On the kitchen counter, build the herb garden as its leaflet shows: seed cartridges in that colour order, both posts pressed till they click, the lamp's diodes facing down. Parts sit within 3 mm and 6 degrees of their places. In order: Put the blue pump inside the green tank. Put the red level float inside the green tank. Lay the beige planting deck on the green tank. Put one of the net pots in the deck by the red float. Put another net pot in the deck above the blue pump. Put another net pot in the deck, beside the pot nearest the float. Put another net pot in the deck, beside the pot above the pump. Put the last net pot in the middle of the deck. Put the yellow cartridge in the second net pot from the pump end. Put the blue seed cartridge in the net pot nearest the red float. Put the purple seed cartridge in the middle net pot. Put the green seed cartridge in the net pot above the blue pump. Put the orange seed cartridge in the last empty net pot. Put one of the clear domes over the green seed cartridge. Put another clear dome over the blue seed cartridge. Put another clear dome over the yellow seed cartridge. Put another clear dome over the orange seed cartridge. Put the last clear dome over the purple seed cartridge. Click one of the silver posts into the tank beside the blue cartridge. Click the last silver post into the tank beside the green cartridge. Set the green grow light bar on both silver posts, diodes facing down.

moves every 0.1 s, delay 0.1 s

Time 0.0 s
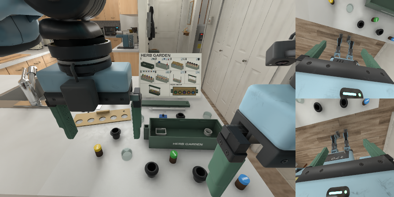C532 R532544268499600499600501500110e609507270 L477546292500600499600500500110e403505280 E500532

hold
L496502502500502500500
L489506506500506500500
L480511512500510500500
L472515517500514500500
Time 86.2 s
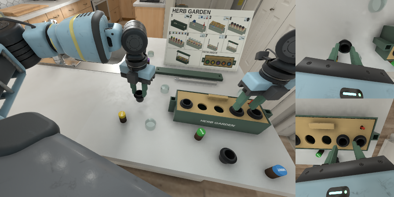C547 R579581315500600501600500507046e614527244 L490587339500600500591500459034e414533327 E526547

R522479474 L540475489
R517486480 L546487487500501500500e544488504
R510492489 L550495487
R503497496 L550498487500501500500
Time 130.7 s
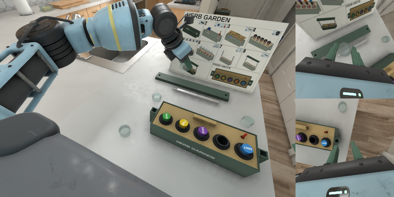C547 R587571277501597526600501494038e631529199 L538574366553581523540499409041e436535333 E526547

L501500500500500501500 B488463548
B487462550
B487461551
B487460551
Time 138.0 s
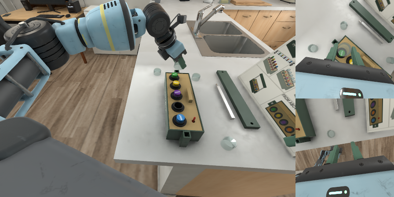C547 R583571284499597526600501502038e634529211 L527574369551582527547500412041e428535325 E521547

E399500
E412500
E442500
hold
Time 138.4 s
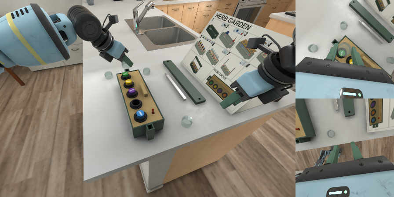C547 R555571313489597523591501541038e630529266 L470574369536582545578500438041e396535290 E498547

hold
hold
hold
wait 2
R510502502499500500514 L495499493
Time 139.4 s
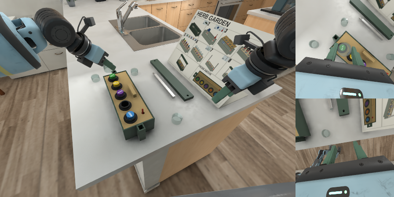C547 R559573319489597520588501547052e632531269 L457573360533582547582500443041e386535279 E494547

R552508512497500498500 L475496460e468498468
R552508512497500498500 L475496460e470497466
R552509512497501498500 L475496461e473500466
R552509512497501497500e506503486 L480497469e480500472
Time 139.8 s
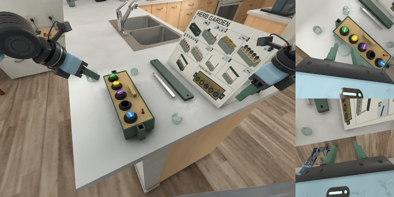C547 R582576324490598515588501547052e638536258 L446571342533582547582500443041e372535265 E494547

R552509512497500497500 L488498479
R552508513498500497500 L495499490
R552510513497500497500
R550508517497500498500
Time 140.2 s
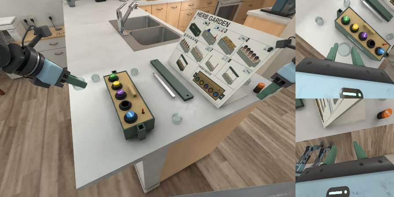C547 R604580329494599511588501547052e640538253 L440570333533582547582500443041e365535256 E494547

R546509523496500498500
R538510532496501497500
R529510540497501497500e482493537
R518510543497500497500 L499500501
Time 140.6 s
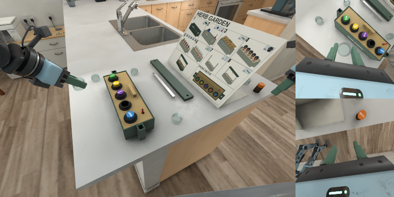C547 R624584339496600505589502546052e637539260 L440570333533582547582500443041e365535256 E494547

R511509544498500497500
R505512536498500498500
R503515525499500498500
R501512514
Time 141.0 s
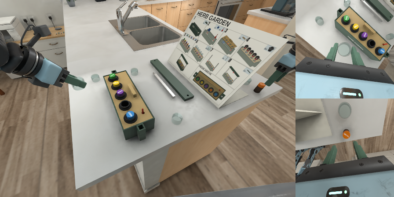C547 R631588356498600500589501546052e626537278 L440570333533582547582500443041e365535256 E494547

R500505506
hold
hold
hold
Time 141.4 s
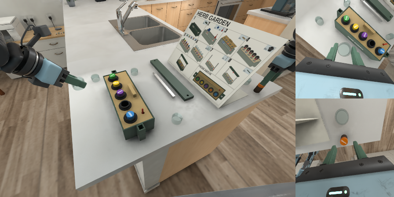C547 R631591360500600500589500546052e622538282 L440570333533582547582500443041e365535256 E494547

R499501501
R498505502
R497509504
R498512503
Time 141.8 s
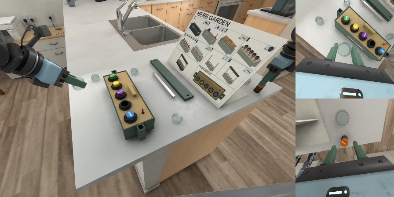C547 R630593360500600500589500546052e622538283 L440570333533582547582500443041e365535256 E494547

R499512502
hold
R499502500
hold
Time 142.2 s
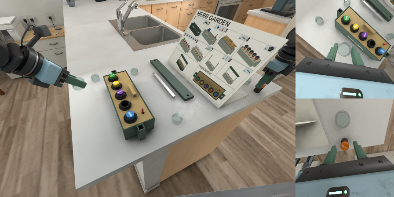C547 R630597361500600500589500546052e621540284 L440570333533582547582500443041e365535256 E494547

hold
hold
R501500500500500500460
R501500500500500500460
R500500500500500500460
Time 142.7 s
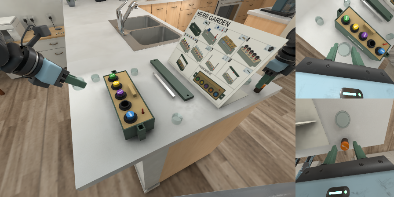C547 R630597361500600500589500546042e621540283 L440570333533582547582500443041e365535256 E494547

R499500500500500500465
hold
hold
R500495498
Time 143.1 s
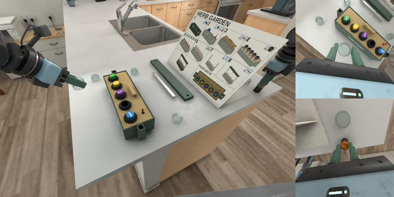C547 R630597361500600500589500546024e621540283 L440570333533582547582500443041e365535256 E494547

R499486495
R498480485500502500500
R497481469500503500500e526491468
R494484457500504501500e531493458
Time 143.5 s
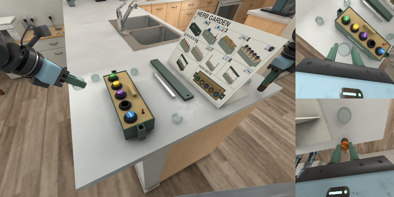C547 R629591356501600500589499545024e625538280 L440570333533582547582499443041e365535256 E494547

R490489451500505501500
R483493451499505501500
R473495456499505501500
R463494463499505501500
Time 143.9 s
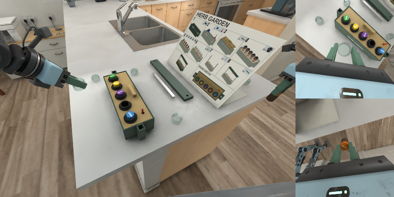C547 R624587336500600501592499538024e637538261 L440571333533582547582499443041e365535256 E494547

R457494470499505501500
R453494474499505501500 L500500500
R452495476499505501500
R451495478499505501500
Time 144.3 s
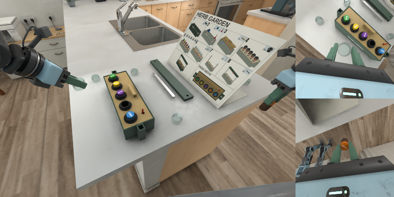C547 R605584323500600501595499531024e640539254 L440571333533582547582500443041e365535256 E494547

R450495479499504501500
R449495481499504501500e493492517
R448494485499505501500e490488523
R448494491499505501500e484487530
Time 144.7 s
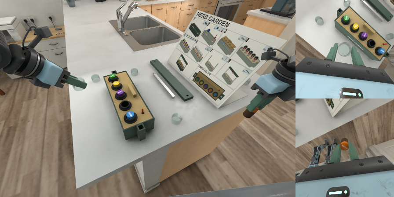C547 R583582314500600501597499524024e638538258 L440571333533582547582500443041e365535256 E494547

R447494496499505501500
R447494501499505501500
R447495504500504501500
R447494507500504500500
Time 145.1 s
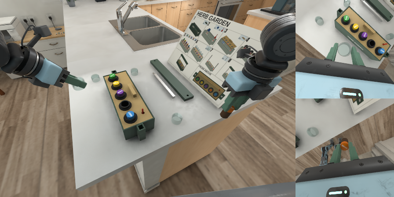C547 R561579313500600500599500517024e630532272 L440570333533582547582500443041e365535256 E494547

R448494507500505500500e462484537
R448495508500505501500
R448494508500504501500
R449494508500504501500
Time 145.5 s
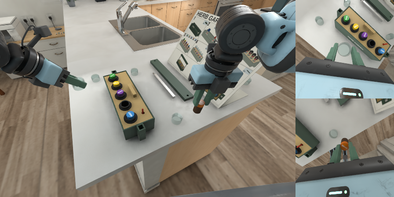C547 R537577316500600500600500510024e613526289 L440570333533582547582500443041e365535256 E494547

R449494508500505501500
R448494507500505500500e452490521
R447494507500504500500e451489518
R448494508500504501500e451492514
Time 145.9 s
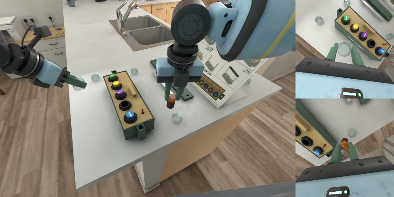C547 R515574320501600500600499502024e593523300 L440570333533582547582500443041e365535256 E494547

R449495508500505501500e451495511
R448495508500505501500e449496508
R448496508500504500500e448498504
R453499507501504500500e454499501
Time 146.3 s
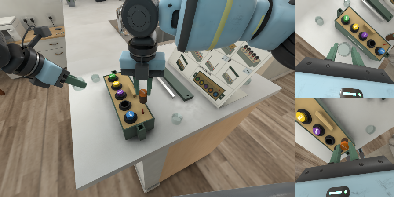C547 R492572323500600499600500495024e570520305 L440570333533582547582500443041e365535256 E494547

R466503506501503500500
R480505504501502501500
R492504502
hold
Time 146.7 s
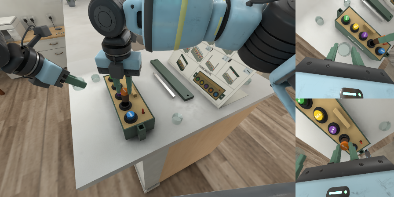C547 R478573325500600500600500491024e555520305 L440570333533582547582500443041e365535256 E494547

hold
hold
hold
R500503499500500499500
R500506498
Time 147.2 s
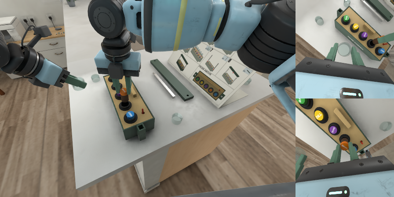C547 R478573325500600500600500491024e554520305 L440570333533582547582500443041e365535256 E494547

R499507497500500499500
R499506498501500499500
R499507498
R500509499
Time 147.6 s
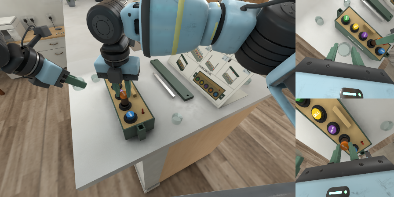C547 R478576324501600501600499491024e553521305 L440570333533582547582500443041e365535256 E494547

R500512500
R500515501
R500517500
R500517500
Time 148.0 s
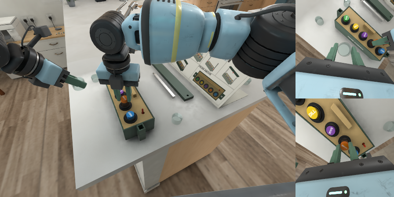C547 R478582324501600501600499491024e553524306 L440570333533582547582500443041e365535256 E494547

R500512501
R500507500
R500503500
hold
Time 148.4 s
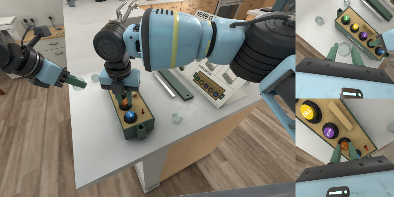C547 R478586324501600502600499491024e554527307 L440570333533582547582500443041e365535256 E494547

hold
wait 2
R501502500499500500514
hold
hold
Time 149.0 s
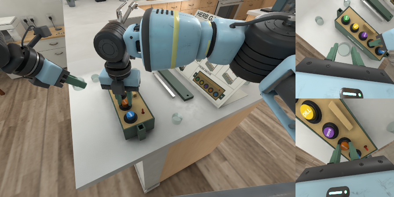C547 R478586324501600501600499491032e554527307 L440570333533582547582499443041e365535256 E494547

hold
R500496500 L502500504
R500488500 L506501511
R508482499e508487498 L513503521
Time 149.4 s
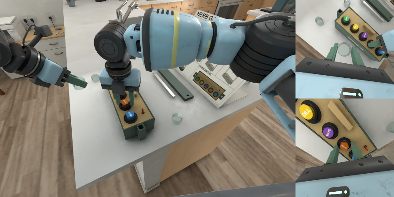C547 R478585324501600501600499491038e554527307 L441570334533582547582499443041e366535257 E494547

R523481497e523485498 L520505532
R537486496500499500500e538489498 L524505538
R546492496 L526505541
R550498495 L525507541
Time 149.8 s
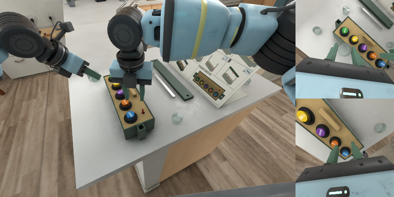C547 R490579323501600501600499492038e563522306 L449572348533582547582499443041e374535268 E494547

R550500494499499500500 L524508540
R550501494 L520508534
R550504494500499500500e548502486 L513510523
R546512495500499500500e544506486 L506508512e510501507
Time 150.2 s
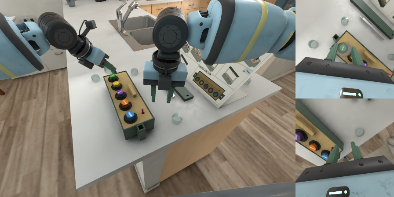C547 R512579320501600500600499493038e585523303 L459576364533582546582499443041e388537281 E494547

R539524495499499500500e538515487 L502504504501500500500
R527529496e526516491
R513527499e511513497
R503518500
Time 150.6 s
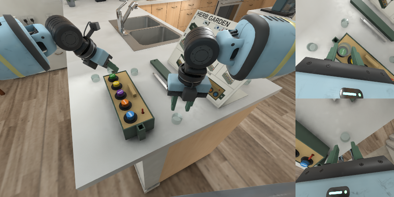C547 R527589318500600500600500494038e601528297 L460578366533582547582500443041e391537283 E494547

hold
R500501500
hold
hold
hold
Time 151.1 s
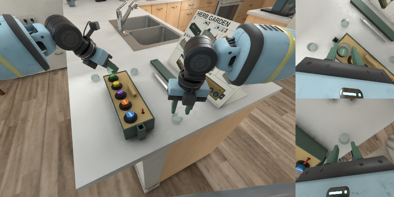C547 R527592318500600500600500494038e602530297 L460577366533582547582500443041e391537282 E494547

R500505502500500500530 L499506499
R500510503 L499511497
R500514502 L498513497
R499517501 L498511497500499500500
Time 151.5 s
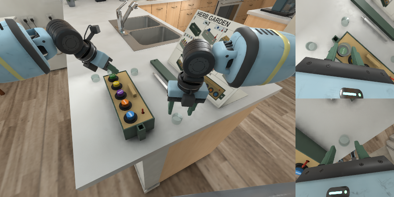C547 R527595319500600500600500494066e602531297 L459580365533582547582500443041e390538282 E494547

R500519500 L499511498500494500500
R500518500 L499510500500488499500
R500516500 L500509501500486500500
R500512500 L499507501500487500500
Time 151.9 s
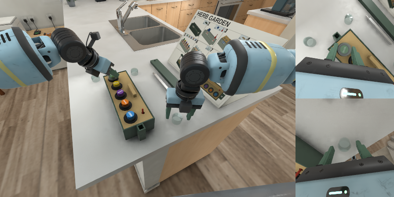C547 R527603319500600499600500494068e601535298 L459585365527582551588500453041e389540282 E494547

R500507500 L499504501500492500500
hold
L500500500
hold
hold
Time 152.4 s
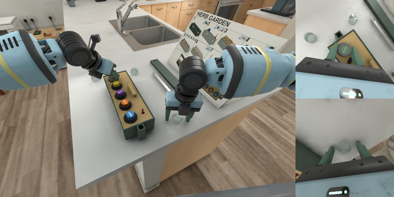C547 R527605319500600500600500494068e601537298 L459586365522582553592500462041e391540283 E494547

R500500500501500500460 L500500500500500500511
R500500500500500500460
R500500500500500500460
R500500501500500500460
R500500500500500500490
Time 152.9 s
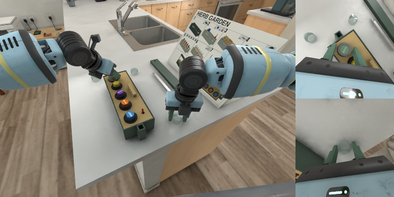C547 R527605319500600500600500494042e601537298 L459586365522582553592500462052e391540283 E494547

R500500500500500500490
R500494500500500500490e501494499 L500496500
R499484500e500489499 L500489500
R494471498500498500500e497484500 L500477500e501486499
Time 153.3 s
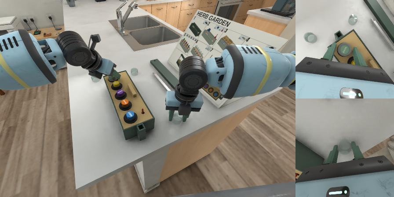C547 R527604319500600500600500494041e601536298 L459586365522582553592500462052e391540283 E494547

R485461496500495500500e489480503 L500466499e502480499
R473459495500491500500 L494459504
R462467492500487500500 L482465511500499500500
R454475491500485500500 L471473519500498500500
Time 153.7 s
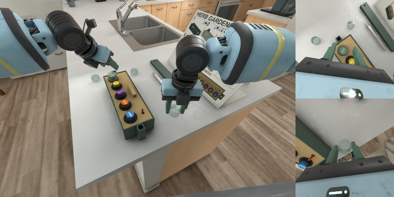C547 R520589318500600500600500502041e596529300 L457573366522582554592500462052e391533282 E494547

R450483491500484500500 L463485523500497500500
R449487490500483500500e451491510 L460497525499497500500
R449488490500483500500e450492507 L459505526500497500500
R456492491501485500500e457496504 L464516524500497500500
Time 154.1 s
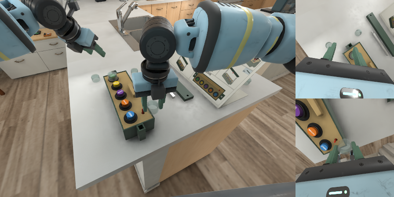C547 R499580314500600500597500526041e577524305 L443565375520582554594499465052e390532282 E494547

R468499493500489501500e469500502 L470528519
R481503497500494501500 L481539513500498501500
R493503499 L490546507
L497541503e498517499
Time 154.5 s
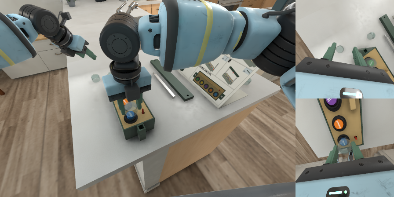C547 R485579311500600500591500542041e563523306 L430577383518582554595500468052e391538283 E494547

L499530501501500500500e498511499
L500517500
L500507500
L500502500
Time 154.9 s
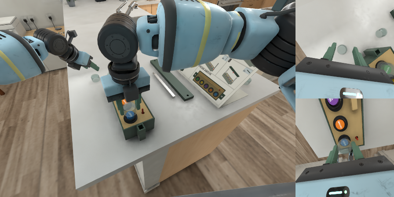C547 R484579311500600500591500542041e562523306 L429590384518582554595500469052e390544282 E494547

hold
hold
hold
R499509500 L499507501500500499516
